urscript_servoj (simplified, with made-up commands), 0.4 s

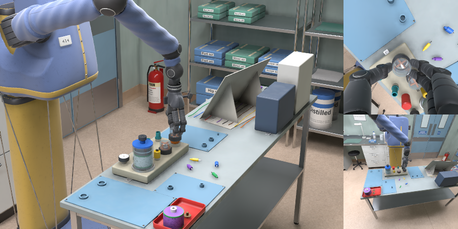R joints 113 10 -129 110 -51 9 -136, 673 33 80, 1 0 -100, 79 -62 1, 38, tips 0 -30 176, 15 31 178, -15 30 178. Torso joints 791. Base. Camera 1766 -1875 1052, -46 80 -38, 87 50 0
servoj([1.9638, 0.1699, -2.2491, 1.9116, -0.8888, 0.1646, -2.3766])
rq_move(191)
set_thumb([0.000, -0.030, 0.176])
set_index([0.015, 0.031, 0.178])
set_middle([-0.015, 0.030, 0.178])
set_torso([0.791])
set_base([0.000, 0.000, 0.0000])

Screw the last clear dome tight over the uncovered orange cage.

servoj([1.9502, 0.1701, -2.2543, 1.9098, -0.8813, 0.1449, -2.3787])
rq_move(215)
set_thumb([0.000, -0.009, 0.169])
set_index([0.015, 0.014, 0.173])
set_middle([-0.015, 0.013, 0.173])
set_base([0.000, 0.000, 0.0002])
